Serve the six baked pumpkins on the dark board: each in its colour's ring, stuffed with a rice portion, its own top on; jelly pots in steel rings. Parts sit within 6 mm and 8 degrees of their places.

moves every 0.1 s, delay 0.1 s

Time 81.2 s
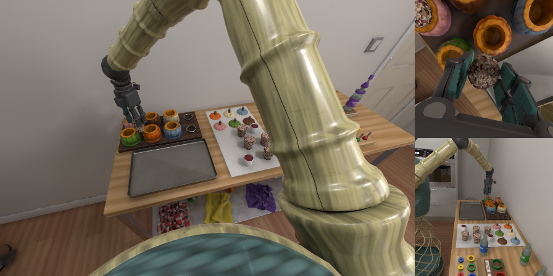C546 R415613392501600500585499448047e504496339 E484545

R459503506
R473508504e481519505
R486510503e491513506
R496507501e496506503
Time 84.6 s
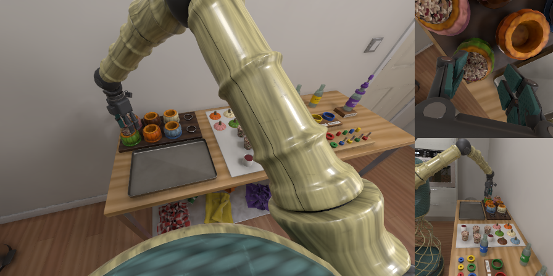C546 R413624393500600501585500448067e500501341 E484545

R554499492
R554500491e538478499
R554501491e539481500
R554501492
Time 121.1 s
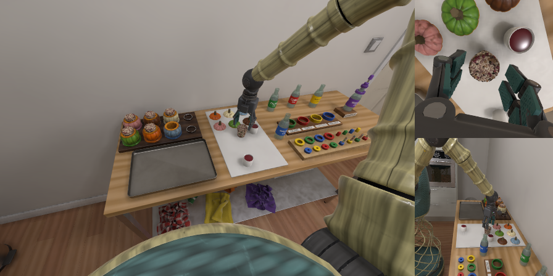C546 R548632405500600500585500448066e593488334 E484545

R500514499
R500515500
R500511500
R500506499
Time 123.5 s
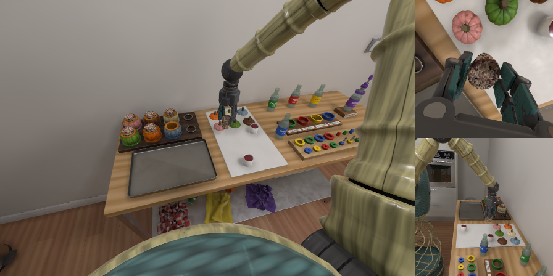C546 R520621406500600500585500448047e576483336 E484545

R446492500e464500507
R446492500e465500507
R446492500e465501506
R446492500e464503505
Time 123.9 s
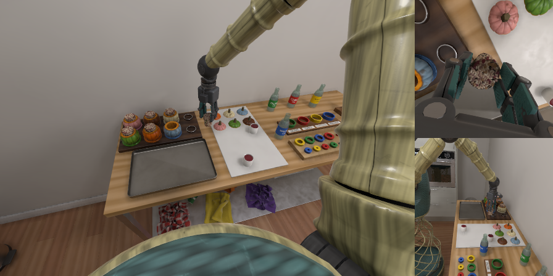C546 R497618406500600500585500448047e559483339 E484545

R447492500500499500500e464504505
R447492500e465504504
R447493500e464506504
R447494500e465507504
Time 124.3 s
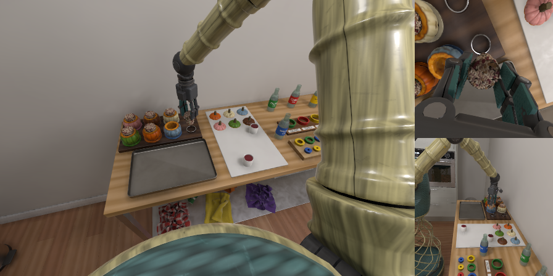C546 R474615407501600500586499448047e543485341 E484545

R452497500
R459502500500500501500
R473506500
R486509500
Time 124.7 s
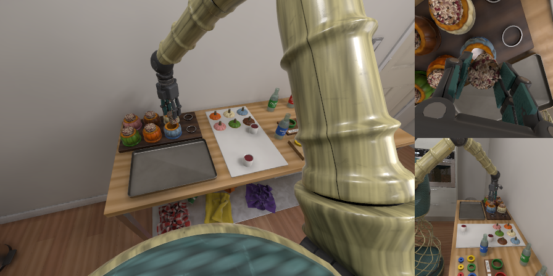C546 R456616407501600500586499448047e531489342 E484545

R495505501
hold
hold
R500500499
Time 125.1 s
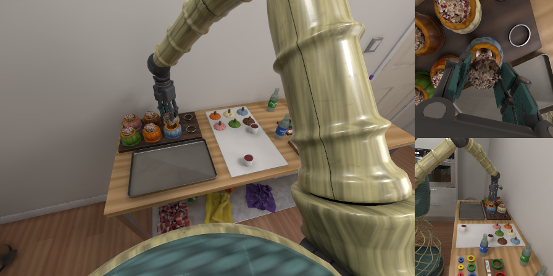C546 R455617407500600500586500448047e529490343 E484545

hold
hold
R501500499
hold
R501499500
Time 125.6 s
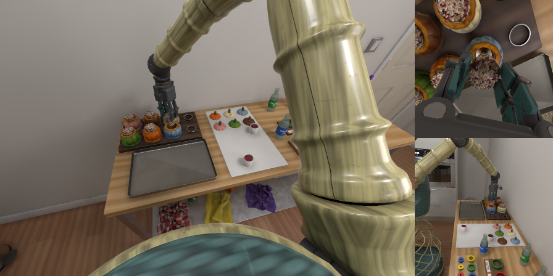C546 R455617407500600500586500448047e529490343 E484545

hold
hold
hold
R500509500
R500519500
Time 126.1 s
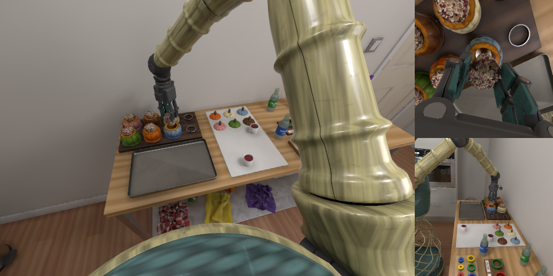C546 R455617407500600500586500448047e529490343 E484545

R500526500e494513509
R499526500e494513509
R500521500e495510507
R500513499e496507505
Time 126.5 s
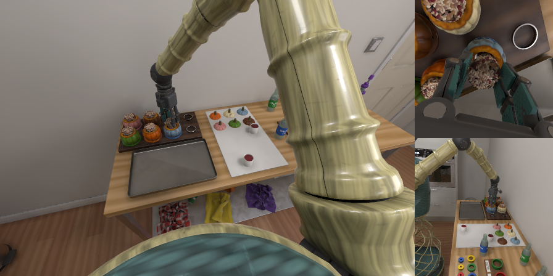C546 R455628407500600500586500448047e526495347 E484545

R500506499
R500503499500500500514
hold
hold
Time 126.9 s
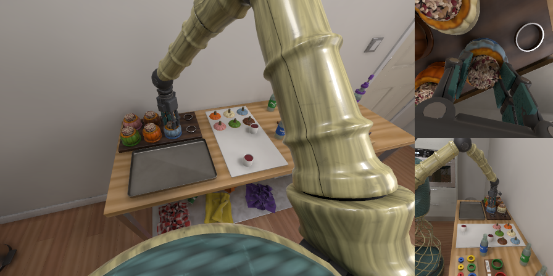C546 R455631407500600500586500448055e526496348 E484545

hold
hold
hold
R500492500
R502484501
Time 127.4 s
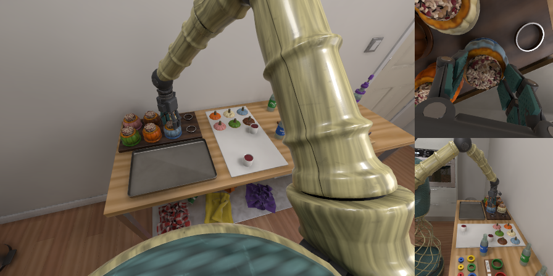C546 R455630407500600500586500448061e526496347 E484545

R510481503
R521483506500500500473
R534490511e528494501
R544498514e534497504
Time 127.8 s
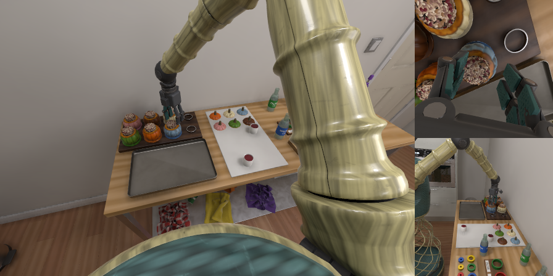C546 R464623410500600500586500448040e534492346 E484545

R548504515e534500505
R548506515e533501504
R547506515e532503504
R548507515e531503504
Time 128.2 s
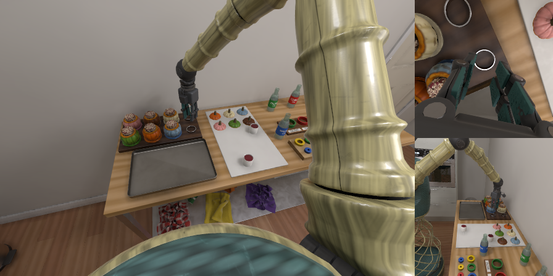C546 R485625416500600500586500448034e549493348 E484545

R548507515e531504503
R547507515e531505503
R547508515e531506503
R546509514e529507503
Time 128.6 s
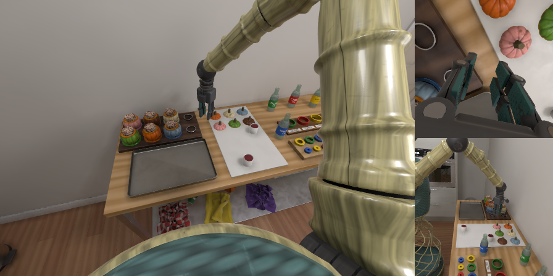C546 R506629422500600500586500448034e563495349 E484545

R543512513e526509503
R536513512e521510504
R524513508e513509504
R512512504
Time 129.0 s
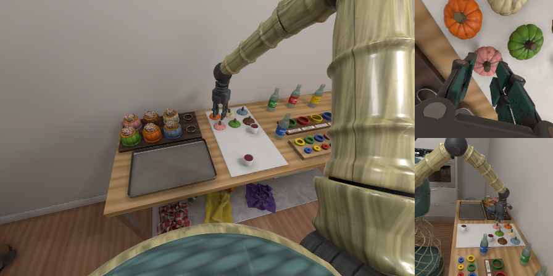C546 R521634427500600499586500448034e572499351 E484545

R504507501
hold
hold
R500500499
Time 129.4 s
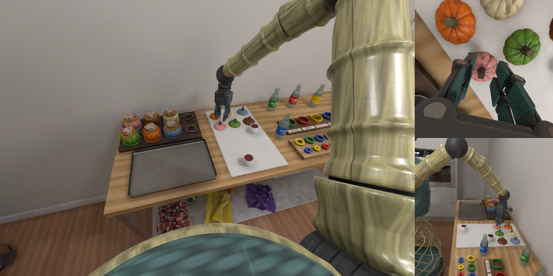C546 R522636428500600500586500448034e572500352 E484545

hold
R500503499
R499507499
R499513500501501500500
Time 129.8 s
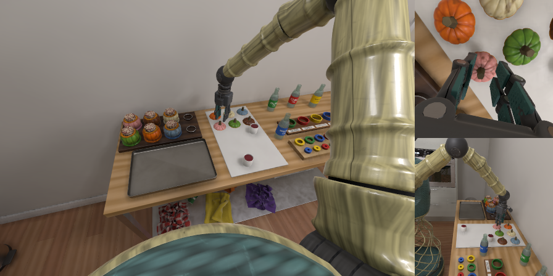C546 R522638427500600499586500448034e572501352 E484545

R500517500
R500515500500500500500
R500511500
R499506499
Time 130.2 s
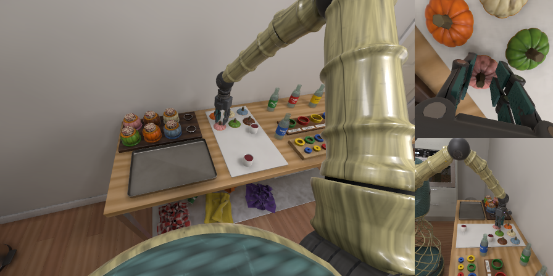C546 R522644428500600500585500448034e570504355 E484545

R499502499
hold
R500499500500500500476
R500500500
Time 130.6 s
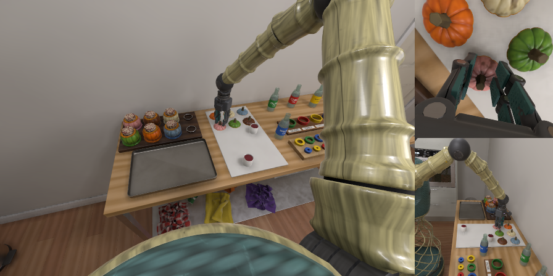C546 R522645428500600500585500448033e570504355 E484545

hold
hold
hold
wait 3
R499494500
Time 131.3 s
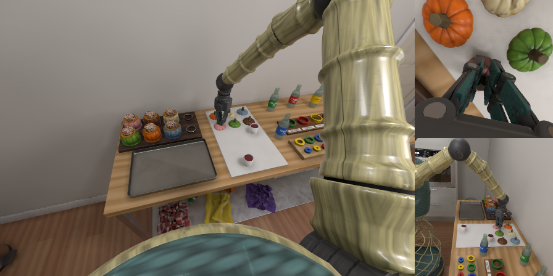C546 R522645428500600500585500448012e570504355 E484545

R498487500e505495496
R494478499
R489472499
R477468499
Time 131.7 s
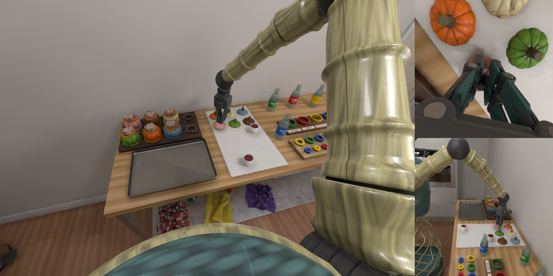C546 R521638427500600500585500448012e570500352 E484545

R465468499
R456474498e476491496
R451481499e473496500
R449488498e468500502
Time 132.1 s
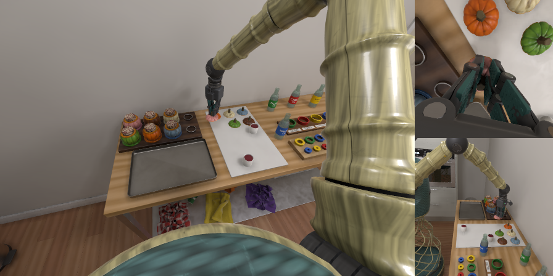C546 R505626427500600500585500448012e560496350 E484545

R447491498e465501502
R447492498e465503503
R447492499e465505503
R448494499e465506502
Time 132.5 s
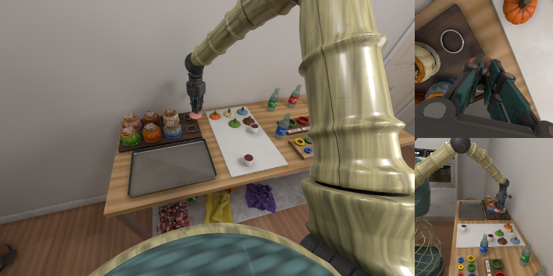C546 R483622427501600500585499448012e545497351 E484545

R447494498e464507501
R447493498e464508500
R447492498e465510500
R447493498
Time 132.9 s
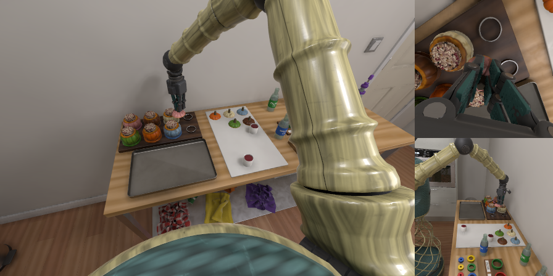C546 R460619427501600500585499448012e529501352 E484545

R448494498
R447493498
R447493498e465516499
R448493498e466518499
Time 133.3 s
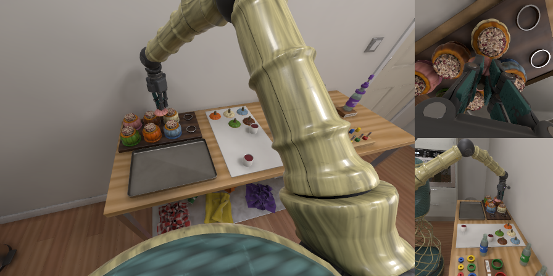C546 R436616426501600500585499448012e512507351 E484545

R448494499e464521498
R447495499
R448496498
R453499498
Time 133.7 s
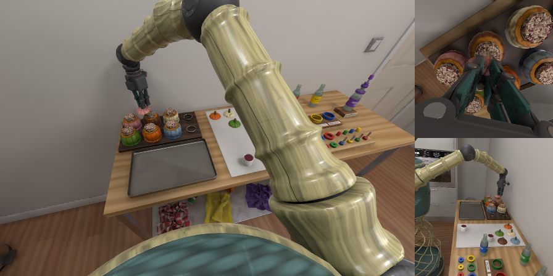C546 R414613426501600500585499448012e495517350 E484545

R460502499
R473507500
R486508500
R495505500
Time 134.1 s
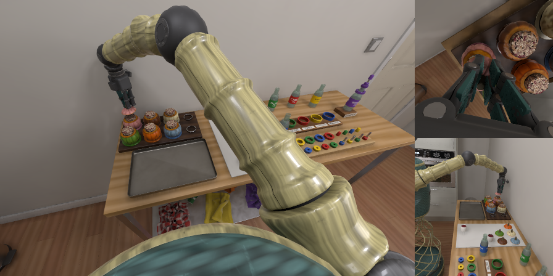C546 R399615425501600500585499448012e485526348 E484545

hold
R500500499
hold
R500501500
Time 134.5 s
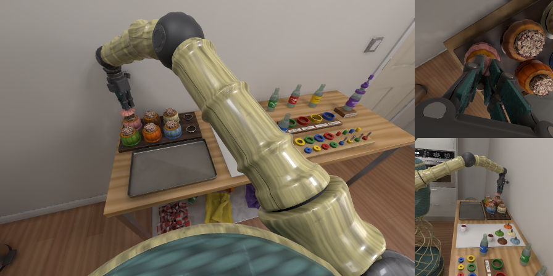C546 R398616425500600500585500448012e485527349 E484545

R500507500
R500514500
R500516500
R500512500
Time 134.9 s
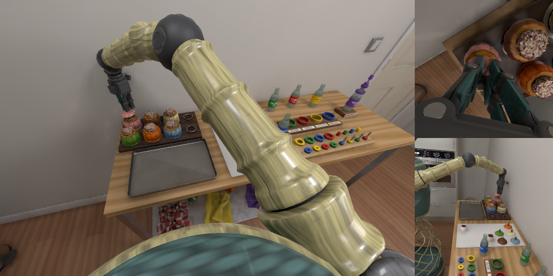C546 R398620425500600500585500448012e484529349 E484545

R500506500
R500502499500500500518
hold
R500501500
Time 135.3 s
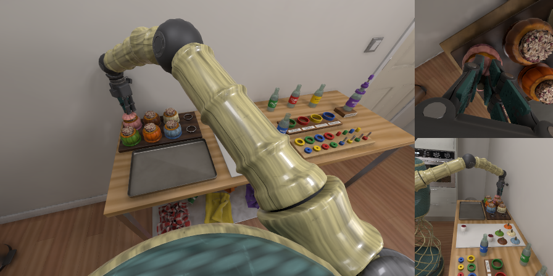C546 R398623425500600500585500448026e484530349 E484545

hold
hold
hold
R500490500e504497502
R501481500
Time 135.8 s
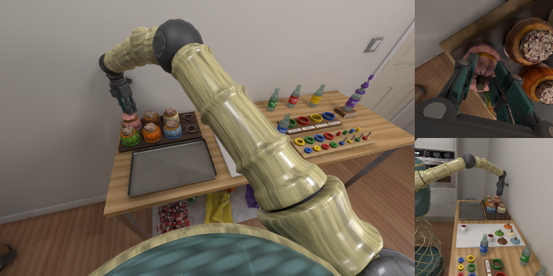C546 R398623425500600500585500448030e485529350 E484545

R506475501
R513476502500500500504
R528484507
R543497510
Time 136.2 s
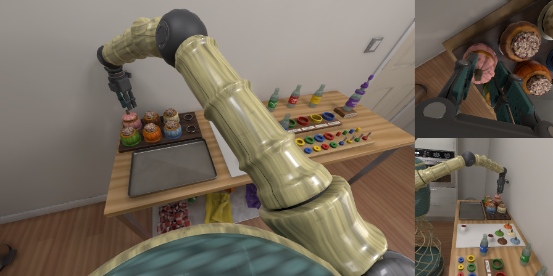C546 R402613426500600501585500448034e490522350 E484545

R552504512
R553507512e540484511
R553509512
R554509512
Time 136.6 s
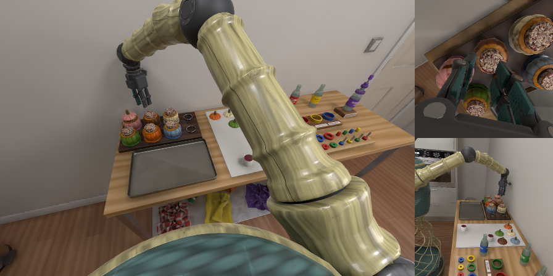C546 R424615431500600500585500448034e507514354 E484545

R554509512
R553509512
R553509512e537494508
R553509512e538496508
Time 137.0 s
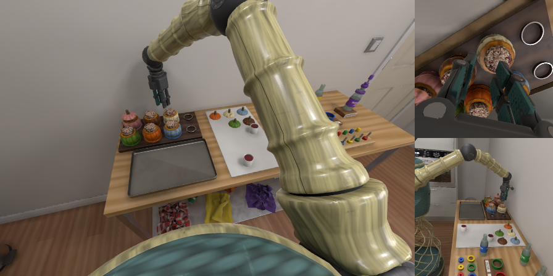C546 R447619436500600500585500448034e523510356 E484545

R554509512e536497507
R554509512e535498505
R553509512e534499505
R552509513e534500504
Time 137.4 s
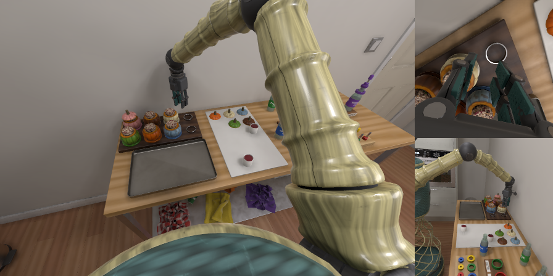C546 R471624441500600500585500448034e538509359 E484545

R553508513e535501503
R553509512
R554508512
R552509512
